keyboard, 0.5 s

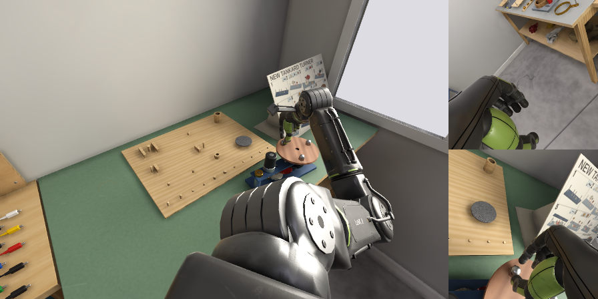R 208 460 609, 1 100 0, -10 0 100, 9, tips 15 29 123, 16 64 124, 6 43 73, -10 40 65, -22 39 59. L -374 308 -515, -1 100 0, 91 1 42, 41, tips 15 -19 124, 21 -75 125, 4 -75 125, -13 -75 121, -28 -76 109. Base. Head -70 40. Camera 592, 0 64 77, 100 0 0

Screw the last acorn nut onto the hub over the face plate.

R> f9 q1 z4 thumb 0 -2 1 index -1 1 1 middle 0 1 2 ring 0 0 1 L> x1
